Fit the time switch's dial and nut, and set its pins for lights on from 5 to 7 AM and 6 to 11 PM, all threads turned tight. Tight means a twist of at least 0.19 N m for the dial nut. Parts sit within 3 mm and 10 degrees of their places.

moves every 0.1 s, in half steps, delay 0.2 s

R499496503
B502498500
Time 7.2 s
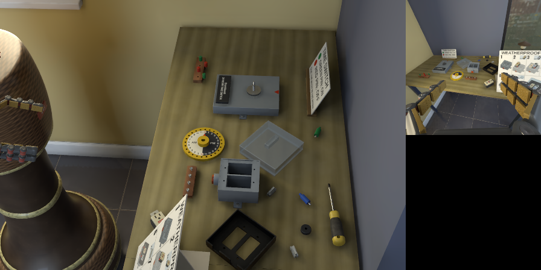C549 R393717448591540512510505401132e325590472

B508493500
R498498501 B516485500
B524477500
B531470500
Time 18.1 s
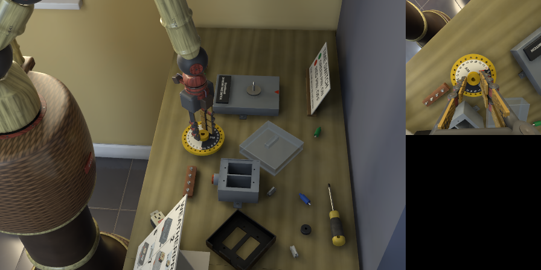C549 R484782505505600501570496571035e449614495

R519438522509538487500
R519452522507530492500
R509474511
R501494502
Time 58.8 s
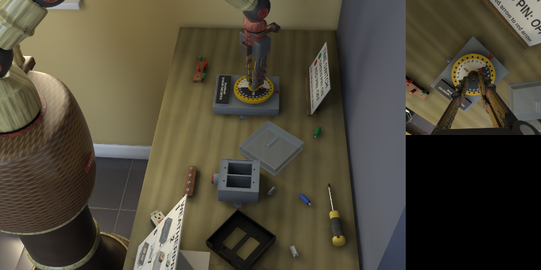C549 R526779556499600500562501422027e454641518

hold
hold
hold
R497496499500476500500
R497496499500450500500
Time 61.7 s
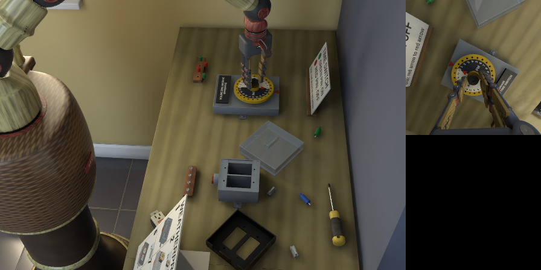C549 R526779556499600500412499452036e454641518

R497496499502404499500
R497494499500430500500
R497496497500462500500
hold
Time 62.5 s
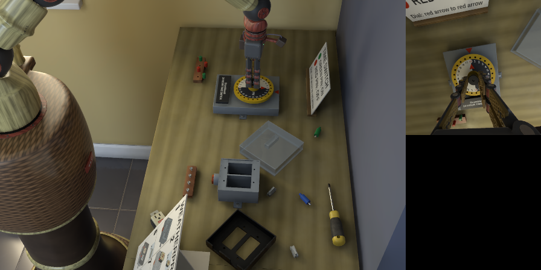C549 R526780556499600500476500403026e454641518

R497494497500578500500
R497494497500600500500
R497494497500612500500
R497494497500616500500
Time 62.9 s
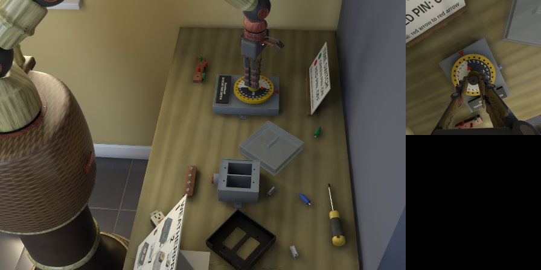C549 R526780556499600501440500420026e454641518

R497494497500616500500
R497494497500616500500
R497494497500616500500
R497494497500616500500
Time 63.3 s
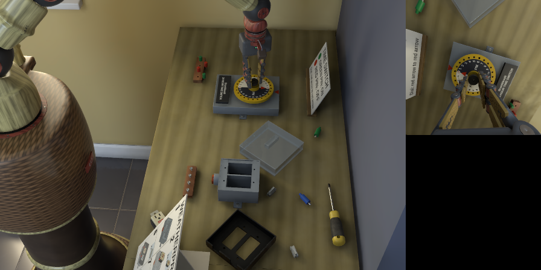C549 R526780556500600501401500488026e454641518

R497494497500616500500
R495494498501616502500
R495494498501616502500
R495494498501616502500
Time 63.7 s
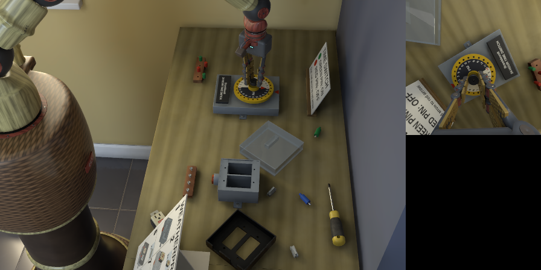C549 R527780556500600500423500564026e454641518

R495494498501618502500
R495494498501618502500
R495494498503616501500
R495496498502616499500
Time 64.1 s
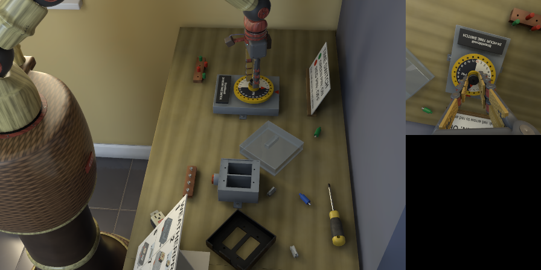C549 R527780556500600500494500600026e454641518

R495496498502616499500
R496496500503616501500
R496496500503616501500
R496496500502616499500
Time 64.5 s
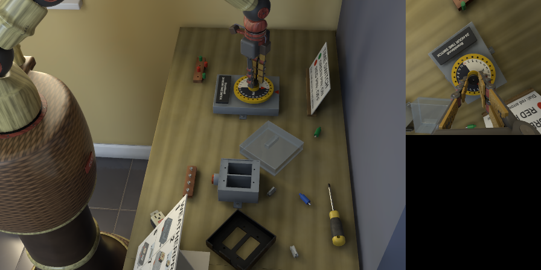C549 R526780556500600500568500573026e454641518

R496496500502616499500
R496496500502616499500
R496496500502616499500
R497496499502612499500
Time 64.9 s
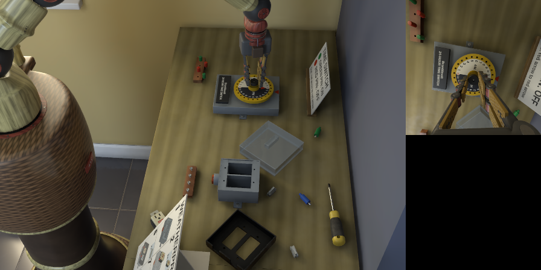C549 R526780556499600500600501501026e454641518

R497496499500594500500
R497496499500570500510
R497496499500548500500
R497496499500532500500
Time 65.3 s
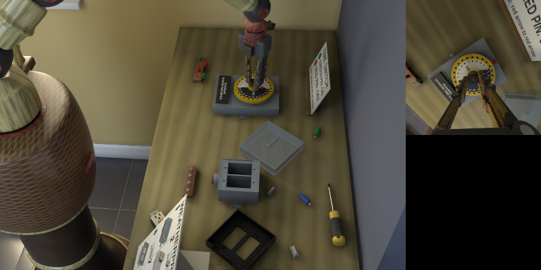C549 R526780556499600500576501435026e454641518

R497496499500516500500
hold
hold
hold
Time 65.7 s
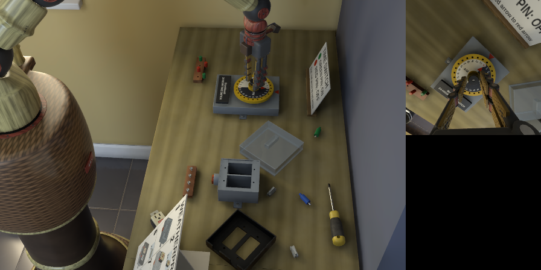C549 R526780556499600500562501422036e454641518

hold
R497494499502478499500
R497494499502452499500
R497496497500420500500
R497496497499398498500
R497496499499386498500
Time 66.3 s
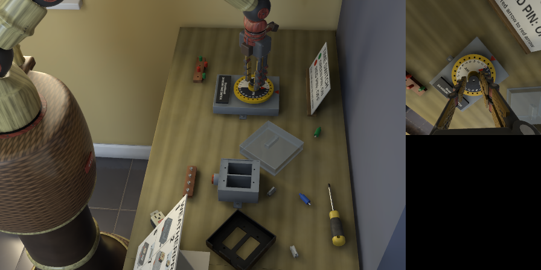C549 R526780556499600501573501432036e454641518

R497494499500382500500
R497496497500382500500
R497496497500382500500
R497496497500382500500
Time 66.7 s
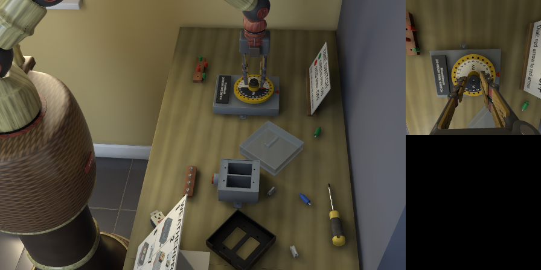C549 R526780556500600500600500501036e454641518

R497496499500384500500
R499496498500384500500
R497496499500382500500
R497496499500382500500
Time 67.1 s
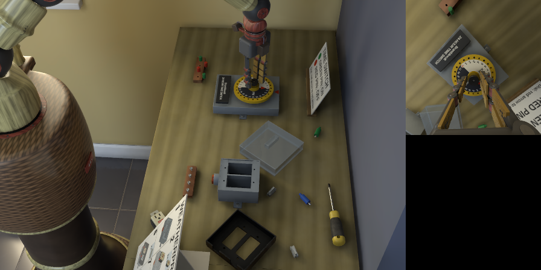C549 R526780556499600500567500574036e454641518

R497496497500384500500
R498494496500384500500
R497494497502382499500
R497496499502382499500
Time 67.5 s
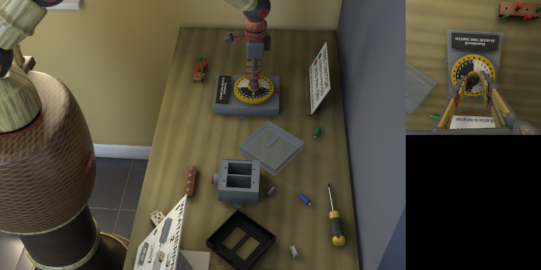C549 R526780556499600500491500600036e454641518

R497496499499382498500
R497496499499382498500
R497496499500382500500
R497496497500384500500
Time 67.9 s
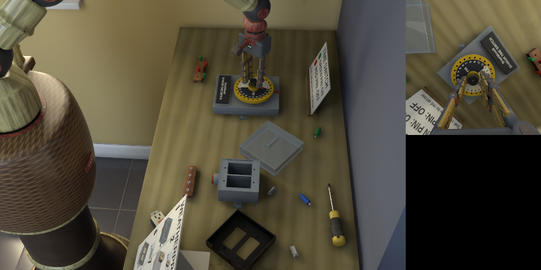C549 R526780556499600501421499561036e454641518

R498496496500384500500
R497496499499384498500
R497496499500382500500
R497496499500382500500
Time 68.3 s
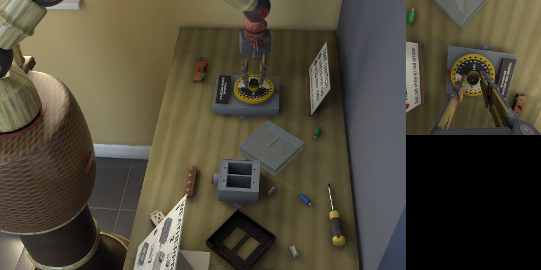C549 R526780556499600500401499484036e454641518

R498494496502382499500
R497496497502384499500
R497494497500388500476
R497496499499406498500
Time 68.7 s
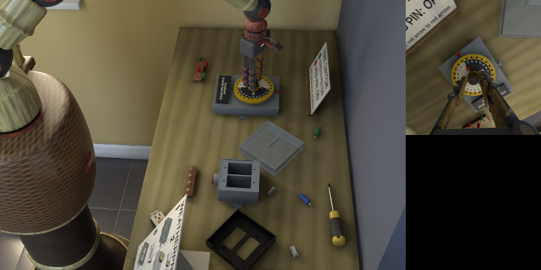C549 R526780556499600500445500416036e454642518

R497496499499430498500
R497496497500462500500
R497496497
hold
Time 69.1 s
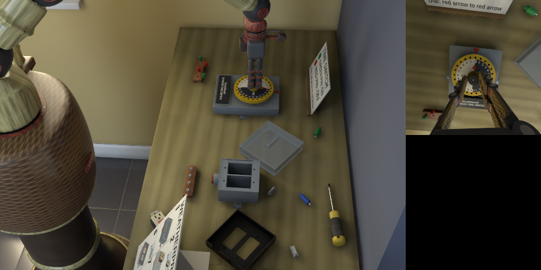C549 R526780556500600500508500400029e454641518

R497496497502508499500
R497496499502526499500
R497496499500548500500
R497496499500576500500
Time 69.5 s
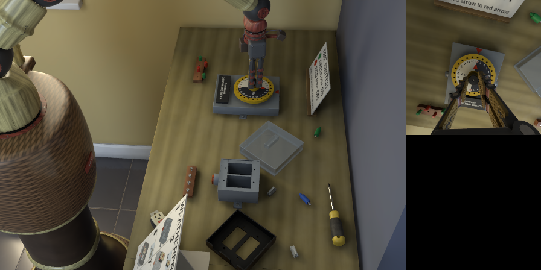C549 R526780556500600500513500401026e454641518

R497496497500598500500
R497496497500610500500
R497496497500612500500
R497496497500614500500
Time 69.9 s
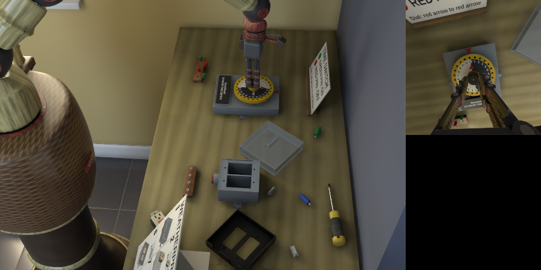C549 R526780556500600500465500406026e454641518

R497496497500614500500
R497496497500614500500
R495496498502612499500
R495496498502612499500
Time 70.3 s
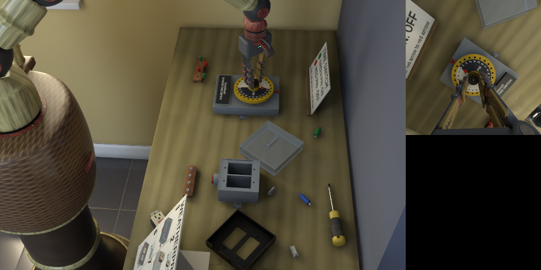C549 R526780556500600500409500459026e454641518

R495496498502614499500
R495496498500614500500
R495496498500614500500
R495496498502612499500
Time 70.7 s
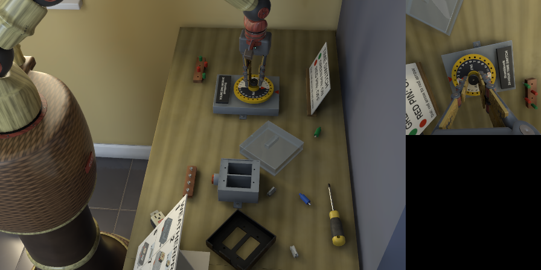C549 R527780556500600500407500536026e454641518

R495496498502612499500
R495496498500614500500
R493496499501614502500
R493496499501612502500
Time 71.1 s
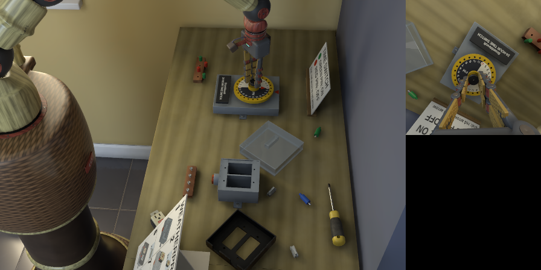C549 R527780556500600500460500592026e454641518

R494496501501608502500
R494496501503592501500
R496496500502570499500
R496496500502554499500
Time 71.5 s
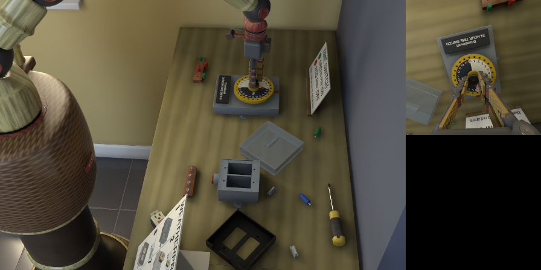C549 R526780556500600500537500593026e454641518

R496496500502548499500
R496496500503558501500
R496496500503572501500
R496496500500580500500
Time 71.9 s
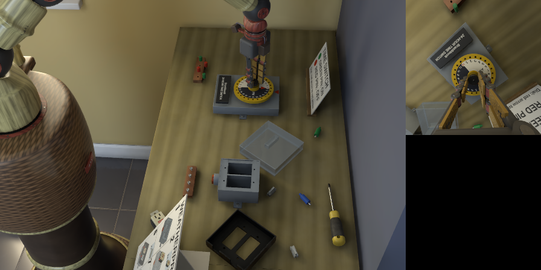C549 R526780556500600500572500570026e454641518

R497496499500582500500
R497496499500582500500
R496496495502584499500
R496496495502584499500
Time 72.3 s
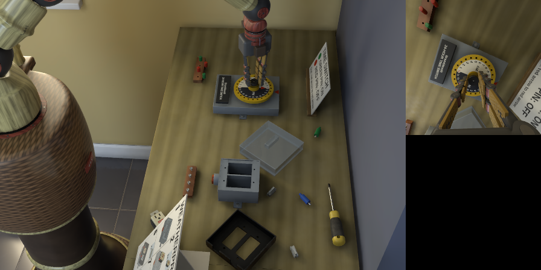C549 R526780557499600500596501527026e454642518

R496496495500582500500
R496496500500566500500
R497496499498550501500
R495496498500530500500
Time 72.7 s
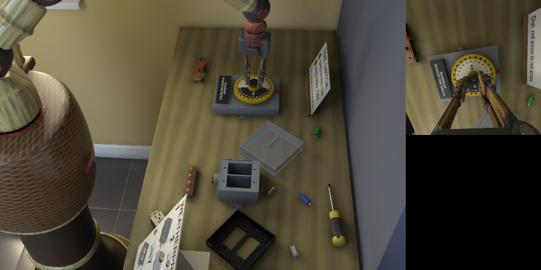C549 R526780556500600501596500472026e454641518

hold
hold
R495496498500504500514
hold
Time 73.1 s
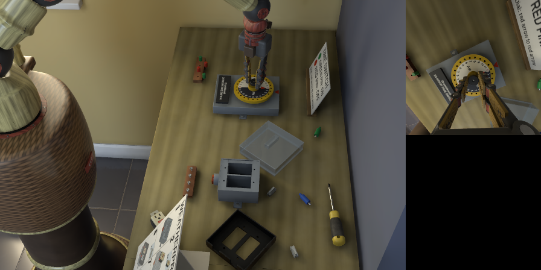C549 R526780556500600500587500451026e454641518

hold
hold
hold
R499496498500500500500
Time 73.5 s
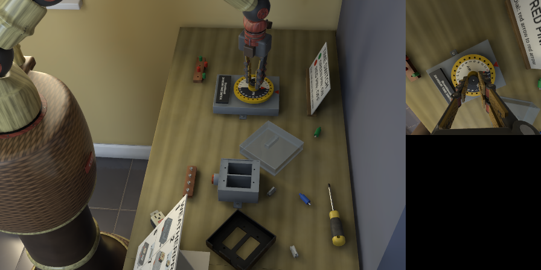C549 R526780556500600500587500450027e454641518

R501494497
R499484498
R496470502501500497500
R487462510505496491500
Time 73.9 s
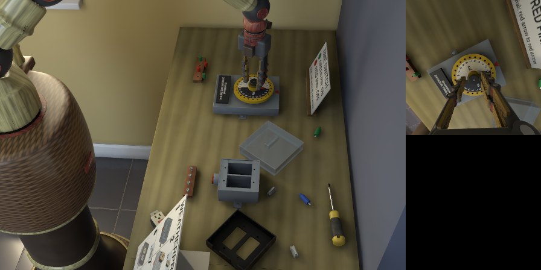C549 R526780556500600500587501450040e454642518

R475462522509494481500
R456470542513490474500
R440480561515488471486
R430490574513486476500
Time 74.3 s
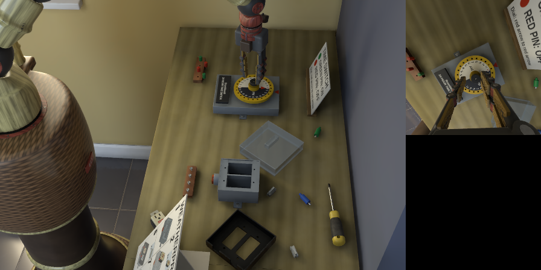C549 R524774558506600503587497452040e450634518

R426496578510484484500
R425496581507482490500
R421498578504484498500
R421498578498484505500
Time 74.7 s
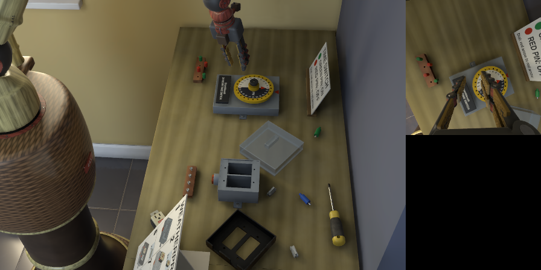C549 R511772572522597514590486459038e438625523

R421502578493484510500
R428516573488484517500
R435534560484486523500
R456550538481488526500
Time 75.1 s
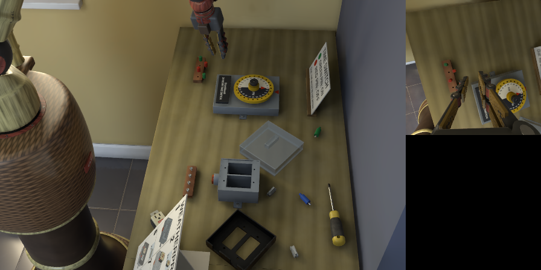C549 R496773588519597515594486470026e431624531

R476554520480490524500
R489548505487494515500
R495534498
R496514495
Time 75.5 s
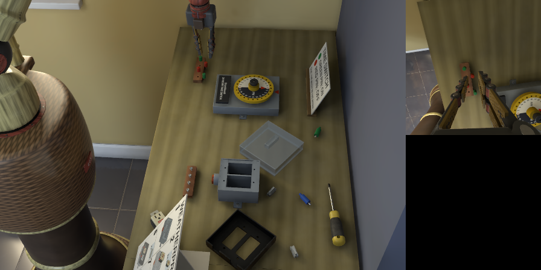C549 R486782598502600502598499479026e433637542

R497500497
hold
hold
hold
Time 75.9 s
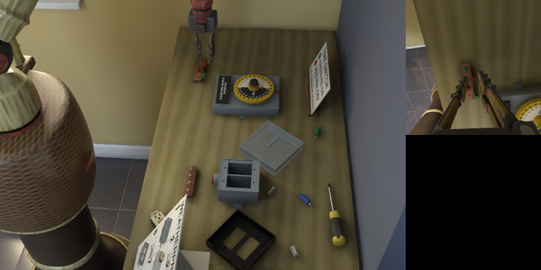C549 R486787598500600500598500480026e434641543

hold
hold
hold
R498500490
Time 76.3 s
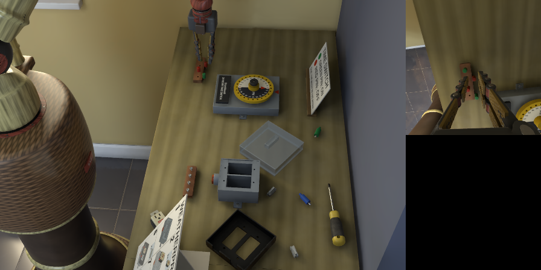C549 R486787598500600500598500480026e434642543

R499506487
R499512487
R499514494
R498516496
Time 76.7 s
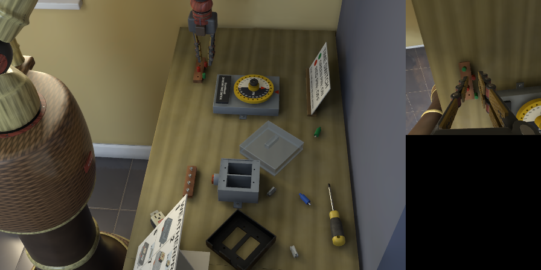C549 R486789596500600500598500480026e434642543

R497514499
R497508499
hold
hold
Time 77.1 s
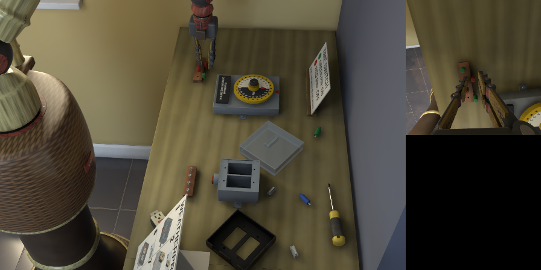C549 R486792596500600500598500480026e435645543

R497494497500500500474
hold
R497496499
hold
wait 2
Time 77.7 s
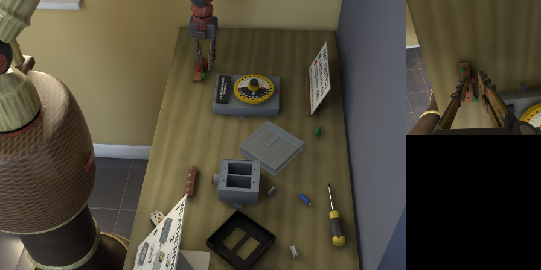C549 R486792596500600500598500480026e435645544

hold
hold
hold
hold
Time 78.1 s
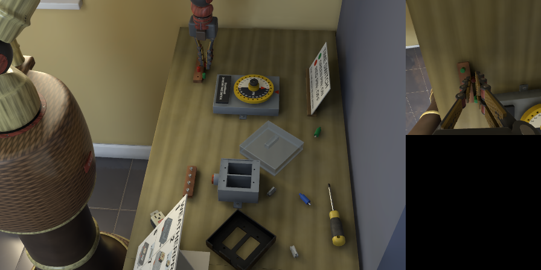C549 R486793596500600500598501480010e435645544

hold
hold
R497480497
R498464496502500499500
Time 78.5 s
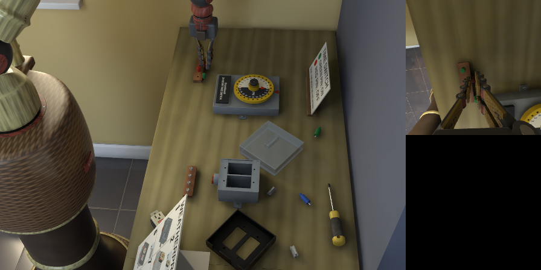C549 R486793596500600500598501480009e435645544

R502440495509496491500
R506428489514494483500
R518418468518490476500
R529424443513488476500
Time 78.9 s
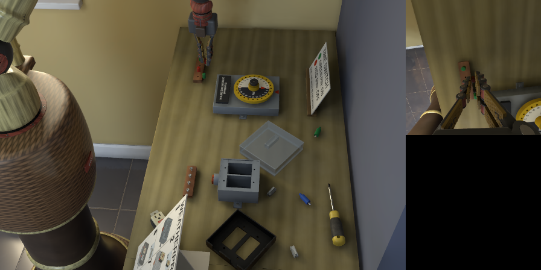C549 R486787596501600503598499481009e434640542

R545446420507486481500
R556472406500486487500
R562490399496486495500
R561496397491488500500
